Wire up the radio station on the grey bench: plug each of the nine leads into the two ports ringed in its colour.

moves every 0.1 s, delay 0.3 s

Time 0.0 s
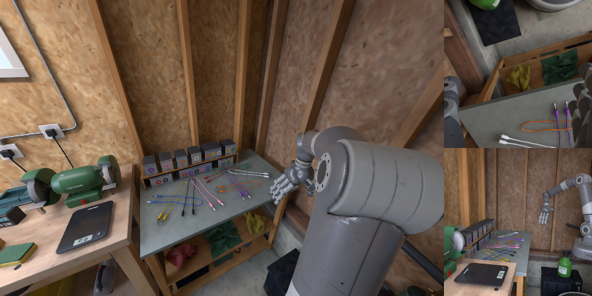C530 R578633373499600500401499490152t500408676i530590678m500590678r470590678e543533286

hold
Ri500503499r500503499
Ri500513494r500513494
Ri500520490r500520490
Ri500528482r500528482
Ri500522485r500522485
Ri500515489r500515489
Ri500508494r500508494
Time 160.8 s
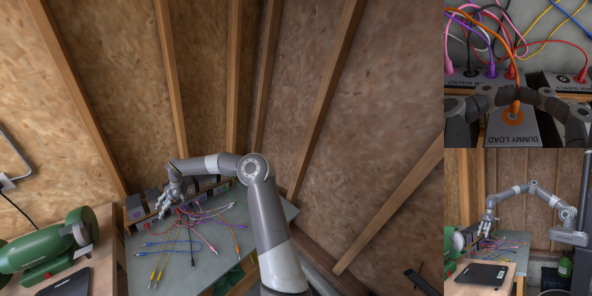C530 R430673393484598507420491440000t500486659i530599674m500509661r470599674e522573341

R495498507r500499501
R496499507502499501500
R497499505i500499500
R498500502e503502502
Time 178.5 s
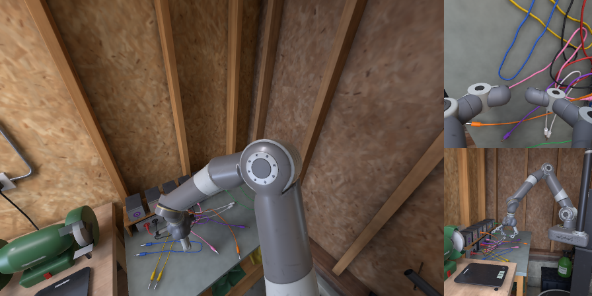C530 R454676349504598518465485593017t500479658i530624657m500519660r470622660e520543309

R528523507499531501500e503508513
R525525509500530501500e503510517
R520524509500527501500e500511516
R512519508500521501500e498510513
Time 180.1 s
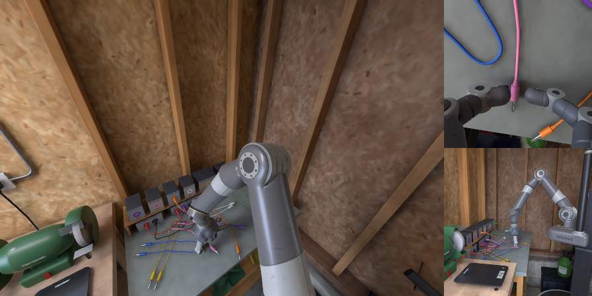C530 R480703355512599504562490578017t500479658i530624657m500519660r470622660e520552322

R500506499t500505500m500495500
Rt500505500m500495500
Rm500495500r500503497
Rt500503501m500495500
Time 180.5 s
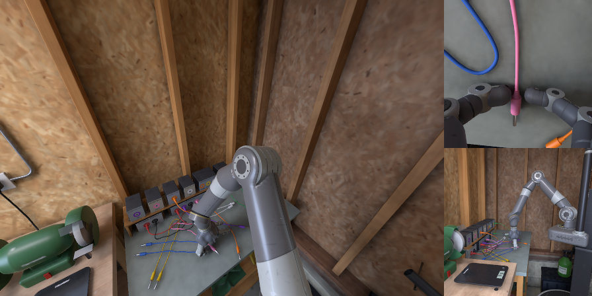C530 R480709355512599503564490576014t500480658i530624657m500517660r470622660e517556326

Rt500503501m500495500
Rt500503500m500495500
Rt500499500m500499499
Rt500501498i500498501m500495496r500502498
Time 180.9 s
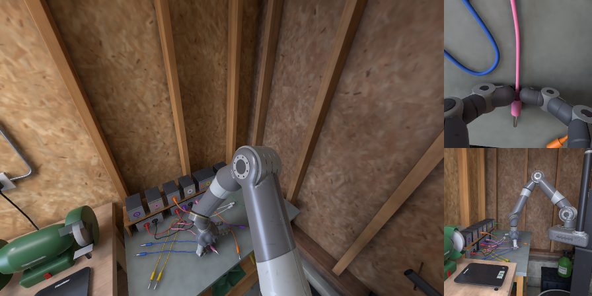C530 R480709355512599503564490576005t500484658i530624657m500512660r470621660e517557326

Rt500503498i500497503m500494496r500501499
R500499500i500495504r500500499
R500491500i500494505r500500499
R500483500500498500500i500496503r500500499
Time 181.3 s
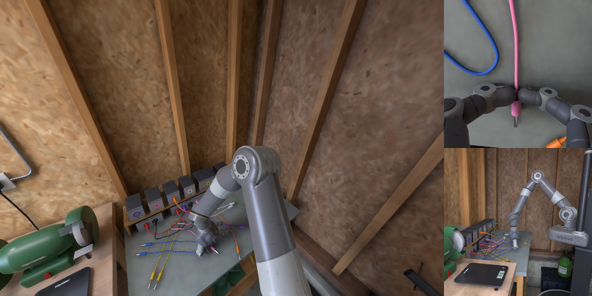C530 R480709355512599503564490576001t500485657i530623658m500510659r470620661e517557326

R499478499500494501500i500499500m500495498r500501499
R498476499500489501500t500503498i500501499m500494497r500501500
R496477498500484500500t500504498i500501499r500501500
R495479497500482500500i500502499m500493496r500500499e512490489
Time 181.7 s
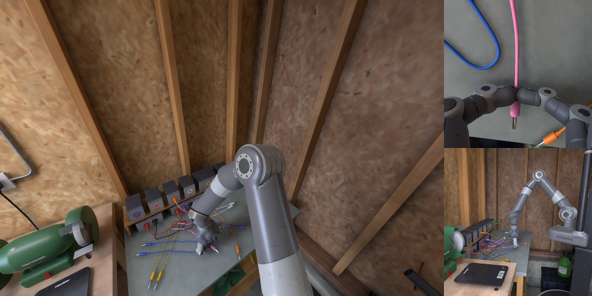C530 R480704355512599504562490578000t500486657i530614666m500509659r470614666e518554324

R495481497500481501500t500505498m500492496r500499501e513491490
R496481498499481501500
R495481497499481501500t500506497m500491495
R495481497499481501500t500507497m500489494r500503498
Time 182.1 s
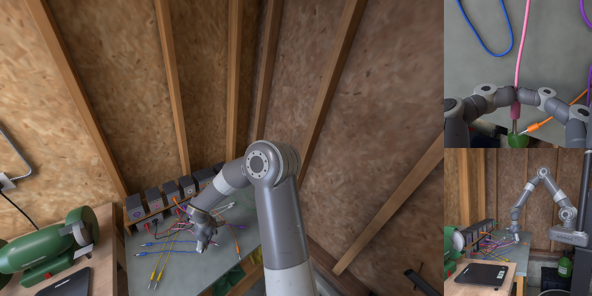C530 R478694354509599507541490591000t500486657i530612668m500508659r470613667e523548318

R496483498500483500500
R497486499500486500500t500507496m500488493
R498493499499492500500t500508495m500487492
Rt500509495i500499501m500486491r500499500
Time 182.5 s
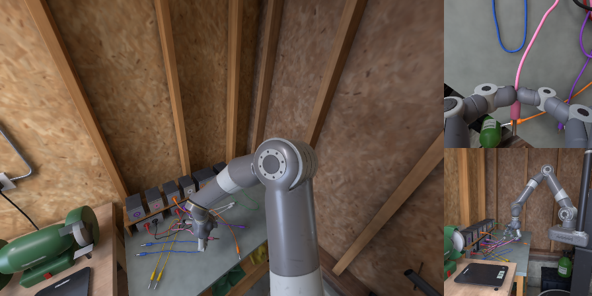C530 R476686353506599508513491599000t500487658i530614666m500508660r470613667e528544312

R500500500i500498501m500485491r500498501
Rt500508496i500496502m500487493r500496503
R499498500500499501500t500506497i500496503m500490495r500492505
R493493500500490501500i500499500m500490494
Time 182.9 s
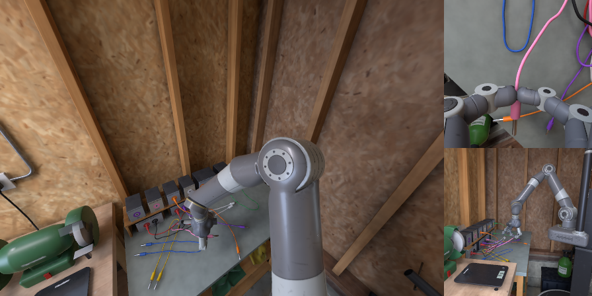C530 R475683352505600508502492600000t500487658i530614666m500508660r470613667e530543310

R485487500499481500500i500502499r500496503
R479483500499475500500t500507496m500489493r500495502
R475482502499470501500t500508495i500497502m500487492e507504506
R473483504499468501500t500510494i500498501m500485490r500501499e507508512
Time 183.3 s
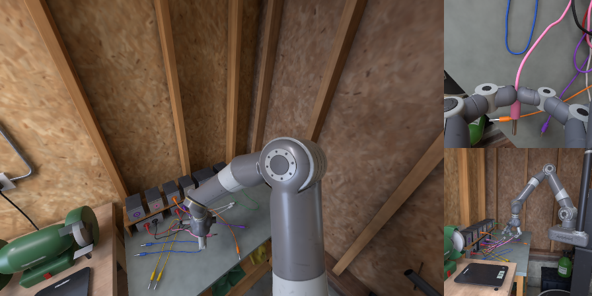C530 R473681352503600509492492599000t500487658i530607671m500508660r470605671e530542309

R471485507499469501500t500511494i500499500m500483489
R470488508499469500500t500512493i500499500m500481488
R470490508498468500500t500513492i500497502m500479486
R470492510498468500500i500494503
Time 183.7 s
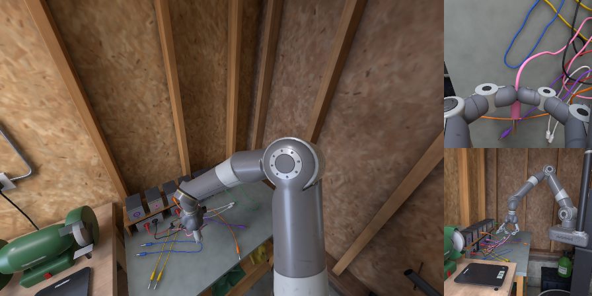C530 R461673354498600507448493585000t500487658i530606672m500508660r470599675e532544312

R469495511499469500500
R468497511499469500500i500498501
R469499511499469500500i500497501e485524524
R470501511499469499500e482525523
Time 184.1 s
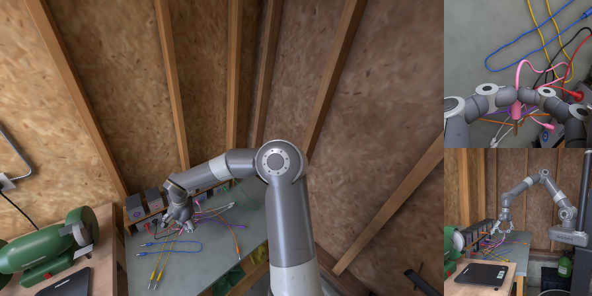C530 R449669357496600504417495556000t500487658i530604673m500508661r470603674e531551321

R469502511500468499500
R469505511500468499500i500496501
R470507510500469499500
R471508510500470499500
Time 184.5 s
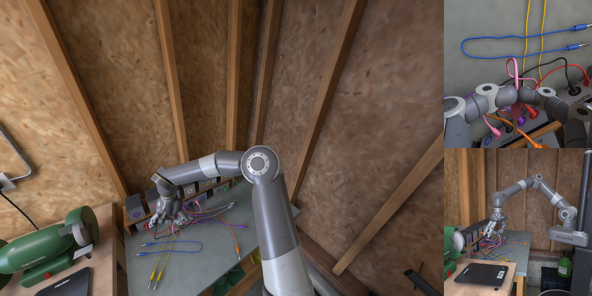C530 R433668362496600499400496504000t500487658i530598675m500508661r470603673e523561331

R473509509500472499500
R478509511500481500500
R485507512500491500500
R494503508501496500500
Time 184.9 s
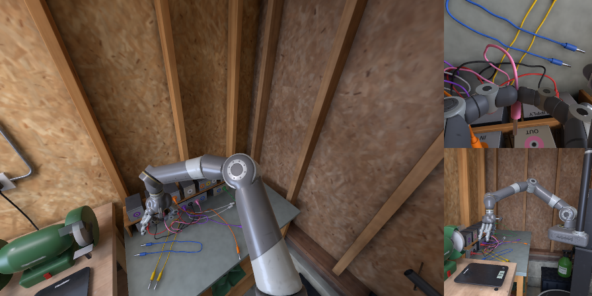C530 R420672367499600496409498458000t500487658i530594676m500508661r470603673e511571338

R498500502i500500501m500481487
Rt500509495i500498501m500486491r500504498
R500500500t500506496m500489493
Ri500499500
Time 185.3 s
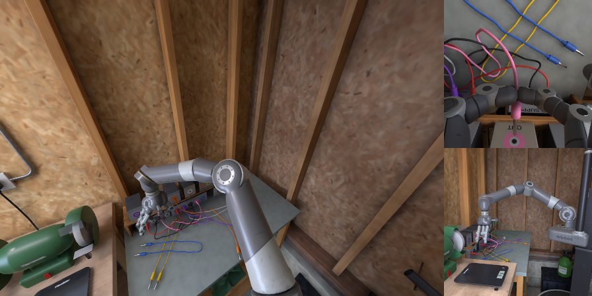C530 R415674371500600496416498446000t500487658i530594676m500508661r470603673e503578339

Rr500502498
Rm500490494r500501499
R497500504500501500500t500506497i500501500m500491495r500499500
R494500509t500505497m500492495r500496502
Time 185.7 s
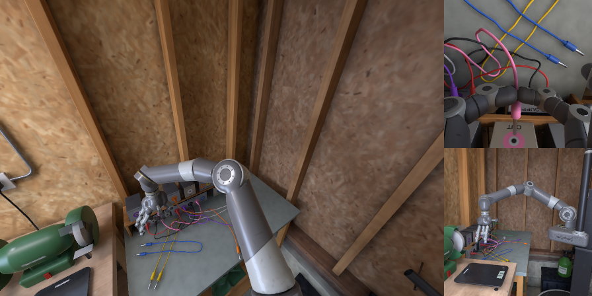C530 R415674371500600496416498445000t500487658i530593677m500508661r470606671e503578339

R494502509m500492496r500495503
R496503508m500493496r500495503e495510504
R497502506t500504498r500496502
R498502505i500501499r500498501
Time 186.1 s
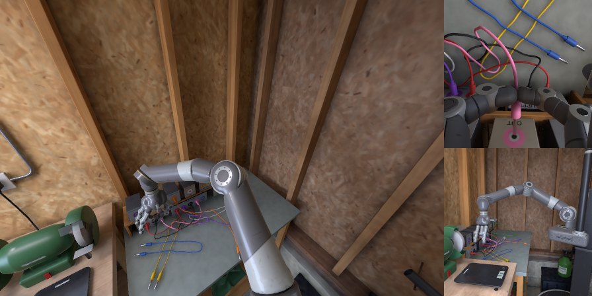C530 R413674373500600496416498446000t500487658i530594676m500508661r470605672e501579340

R498499503502500501500i500502499
R498498501503500502500i500503499
R499496501503499502500i500503499
R500494501504498503500i500502499r500500499
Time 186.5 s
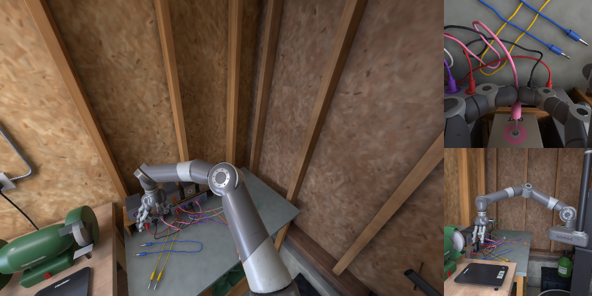C530 R411675376500600497416498446000t500487658i530594676m500508661r470600675e500582341

R500494501504498503500i500502499m500494496r500501499
R500495501503499502500r500500499
R499497501502500502500
R499498500501500501500
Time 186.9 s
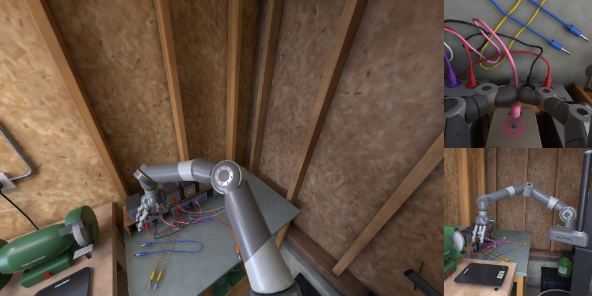C530 R411674376497600501417498445000t500487659i530597675m500508661r470600674e502579340

R500499500
hold
hold
hold
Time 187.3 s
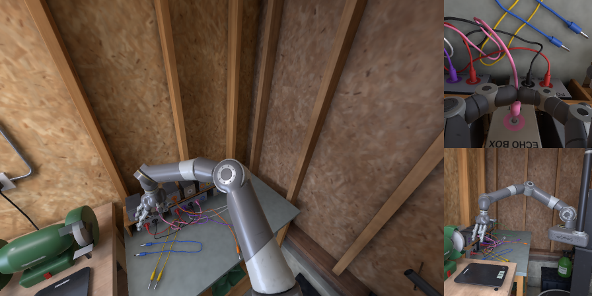C530 R411672377494600504417498444000t500486659i530599674m500508661r470600674e504578340

R499500502503498502500
R498501505505497503500
R497500507505497504500m500493496
R495500507504497503500t500505497i500499500m500492496r500498501
R494499508t500506496i500498501m500491495r500497502
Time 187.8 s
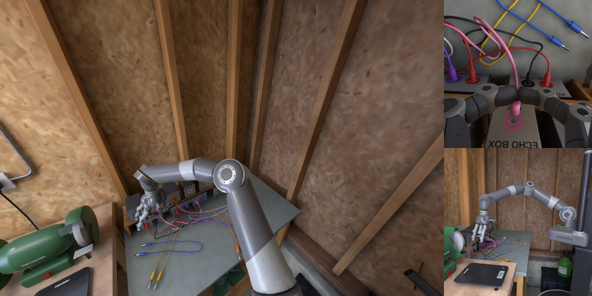C530 R411673377494600505417498444000t500486659i530599674m500508661r470600674e504577340

R494498510i500497501m500490494r500496502
R493498512t500508495m500489494
R494499511i500498501m500488493
R496499508r500498501
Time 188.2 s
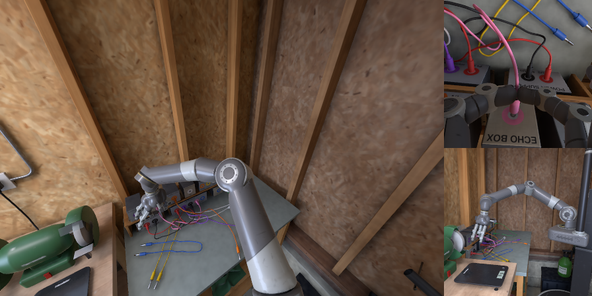C530 R409673379490599511420498440000t500486659i530598675m500509661r470599674e505577340

hold
R498499505
R499500503
R500500501
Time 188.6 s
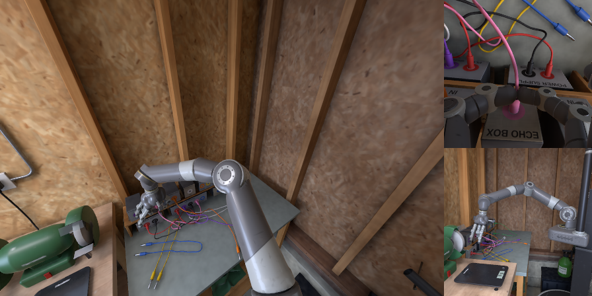C530 R407673382490599510420498440000t500486659i530596676m500509661r470596675e503579341

R501500500
hold
hold
Rt500507495i500502499m500490494r500503499
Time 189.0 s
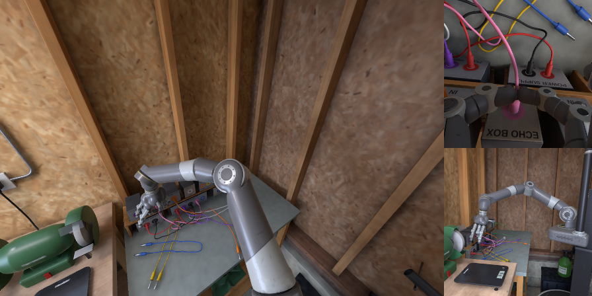C530 R408673381489599511420498440000t500486659i530595676m500509661r470594676e504578340

Rt500502497i500514493m500498497r500514493
Rt500495499i500523486m500507499r500521488
Rt500493499i500522486m500510499r500516490
R500500500t500492499i500516489m500510500r500516489
Rt500495500i500510492m500506501r500513490
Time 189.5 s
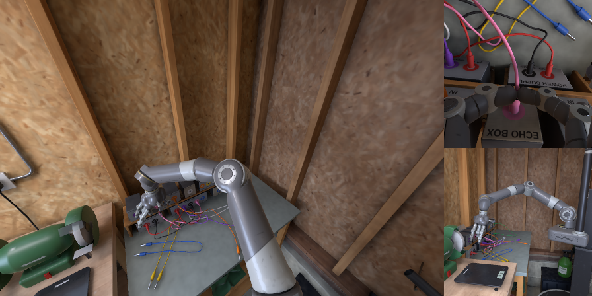C530 R408673381489599511420498440000t500486659i530598675m500509661r470598675e504578340

Rt500498500
hold
R503495495i500503497
R508487488500501500500
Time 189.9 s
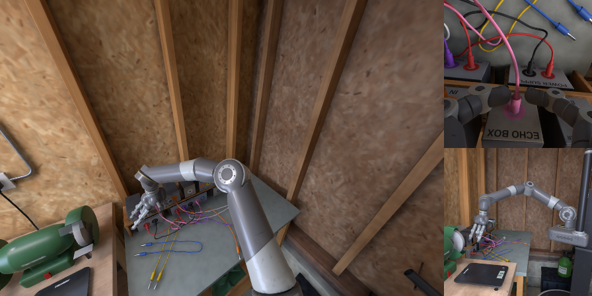C530 R408673381489599511420498440017t500479658i530622659m500519660r470622659e504578340

R517484483500507501500
R525487481499518501500e522478491
R532493483498526500500i500504496
R535497487498530500500
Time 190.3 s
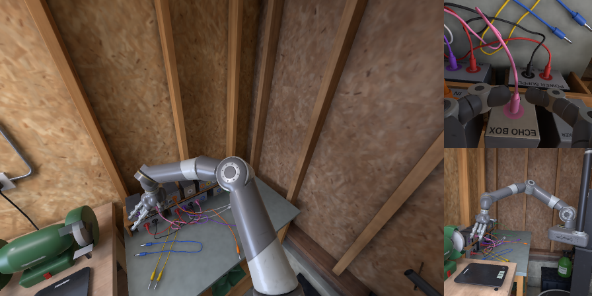C530 R411669378489599512419498442017t500479658i530622659m500519660r470625657e506575339

R536499490498531501500
R537500493497531501500
R538501495497531501500e520485489
R538501497498531501500e519486488
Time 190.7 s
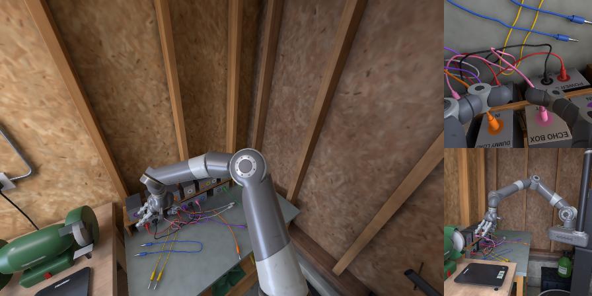C530 R425667371493599514402496479017t500479658i530622659m500519660r470625657e516564333

R538502498499531501500e517486487
R538503499499531501500
R538503499499531501500
R538503500499531501500
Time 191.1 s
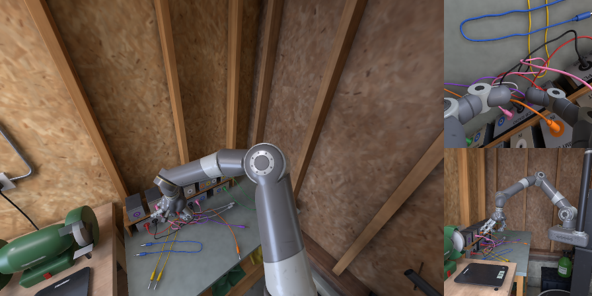C530 R440667369497599513402494521017t500479658i530622659m500519660r470625657e525556327

R538504501499530502500
R538505502500530502500
R538505503500531501500e512492488
R537506503500531501500
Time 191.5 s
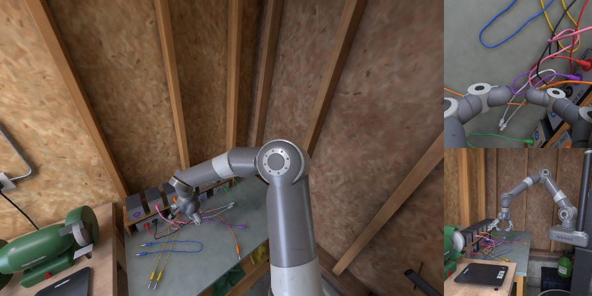C530 R459669369502599513428492569017t500479658i530622659m500519660r470625657e532550320

R540508504500530501500
R545509505500529501500
R547511506501523501500
R548515507501514501500e517499496
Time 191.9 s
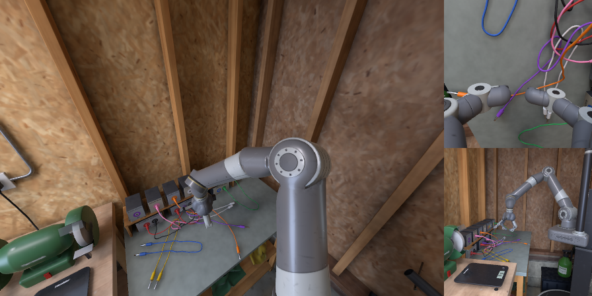C530 R474671370504599512463491593017t500479658i530622659m500519660r470625657e537546315

R548518509500506500500e520503501
R547521510e520506504
R542525510e518510509
R538530511e516513514
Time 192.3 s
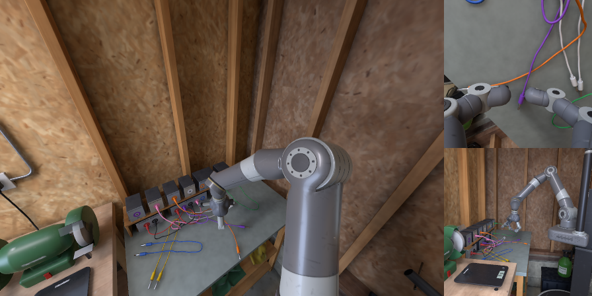C530 R495676373506599511498490599017t500479658i530622659m500519660r470625657e543544311

R529530511e512515517
R518526509
R508517506
R502507502
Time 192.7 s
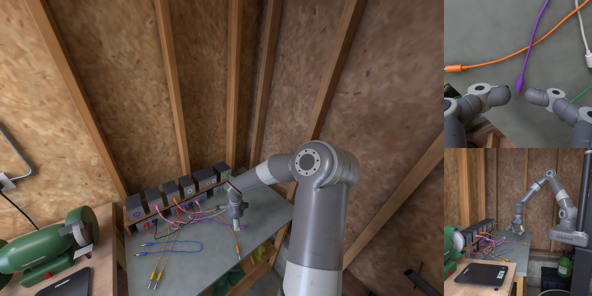C530 R514688377506599510499490600017t500479658i530622659m500519660r470625657e551549315

hold
hold
hold
hold
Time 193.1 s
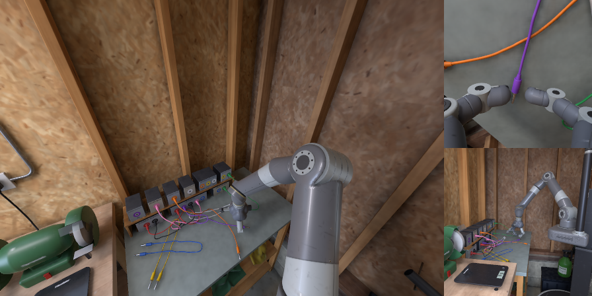C530 R519696380507599510499490600017t500479658i530622659m500519660r470625657e553553320

R501512503500507500500
R502524506501512500500
R501526506501510500500
R501521503500507500500
R501515501
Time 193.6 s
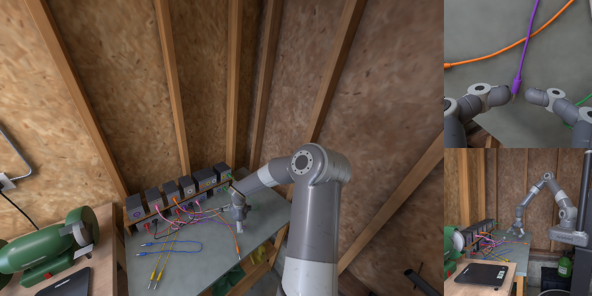C530 R519698381507599510503490599017t500479658i530622659m500519660r470625657e552554322

R500511501t500504500i500503498m500495500
R500506500t500505500
Rm500495500
Rt500504500m500495499
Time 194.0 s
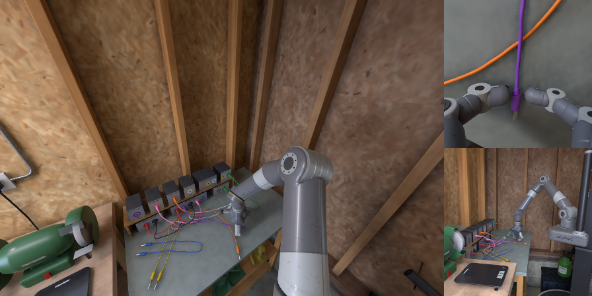C530 R520707382508599509515490598017t500479658i530622659m500519660r470625657e550560329

Rt500503500m500495500
Rt500503500m500495500
Rt500504500m500495500
Rt500501499i500499501m500496498
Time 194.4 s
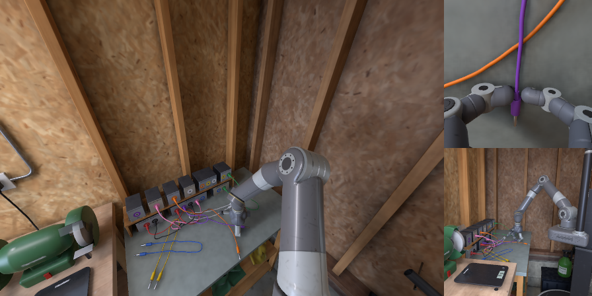C530 R520709382508599509514490598007t500483658i530624657m500514660r470625657e549561329

Rt500501498i500496503m500496496r500498502
Rt500503498i500494505m500494496r500497503
R500499500i500494505r500496503
R499490499r500497503
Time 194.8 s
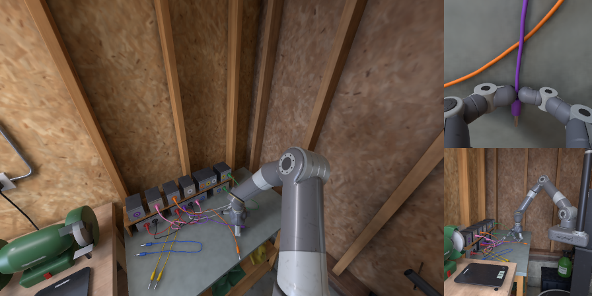C530 R520709382508599509514490598002t500486658i530625657m500510661r470625657e549561329

R497482497501498500500i500497503e504489488
R489481489502491500500r500496503
R481485483502484500500t500503499i500497502m500495498r500497502
R476489478502480500500t500504498i500498501m500494497r500497502
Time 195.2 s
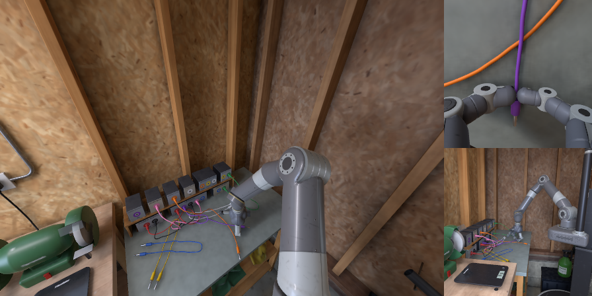C530 R520709382508599509514490598000t500486657i530619662m500509659r470621660e550560328

R474493476502479500500i500498501m500493497r500496503
R474495475502479500500t500505498i500497502m500492496r500495504
R474495476502479501500i500496503r500494504
R476495478502480501500t500506497i500495503m500491495
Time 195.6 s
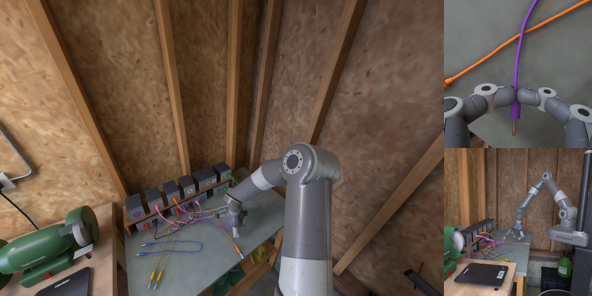C530 R512700375506599514493486599000t500486657i530615665m500508660r470617663e548553321

R481496481502484501500t500507496i500496503m500490494r500497502
R489498490501491501500i500496502m500489493r500497502e500497496
R496499497
Rt500508496i500497502m500487493r500496502
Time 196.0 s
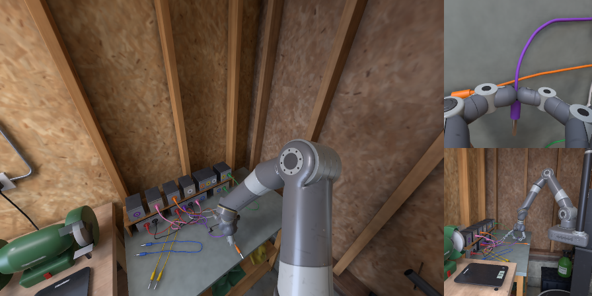C530 R502698366501598519465483592000t500486658i530612666m500508660r470612667e543548316

hold
R498500499500499500500t500509495i500497502m500486492r500496502
R490497495499491500500i500496502m500485491r500497502
R481493489499482500500t500510494i500496502m500484490r500497502
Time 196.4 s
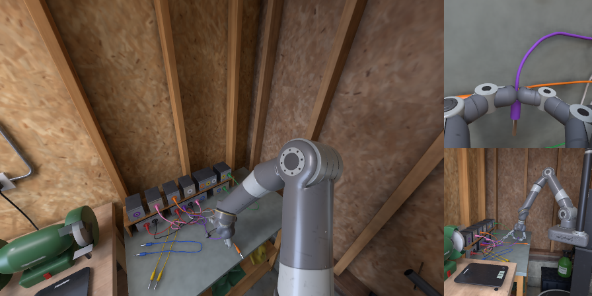C530 R498697362498598520454481587000t500487658i530608669m500508660r470608669e542547315

R475490483500475499500
R471488479500470499500t500511494i500497502m500483489r500497502
R469488478499469499500t500512493i500496502m500482488r500496502
R469488478499470499500e507503503
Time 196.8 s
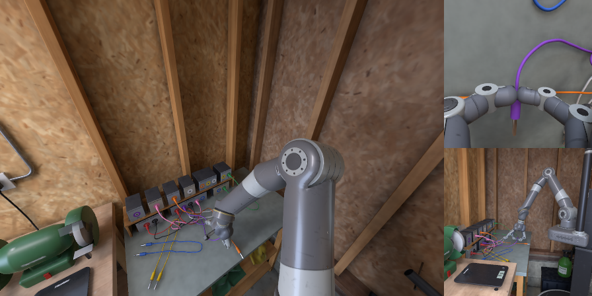C530 R493696360495598519443482580000t500487658i530604671m500508660r470604672e543547315

R468488479499470499500t500512492i500496502m500480487r500496502e507505506
R468488481500469499500e505507508
R467488483500469499500t500513492i500497502m500479486r500497502
R466488484500470499500
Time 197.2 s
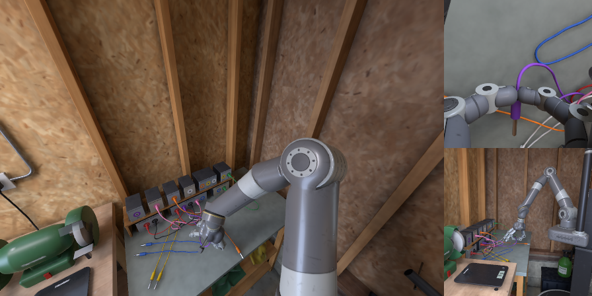C530 R479690350489598515412484545000t500487658i530600673m500508661r470600674e544546313

R465489486500470499500i500497501r500497501
R464489488500469499500
R463489492500469499500
R462489495500470500500
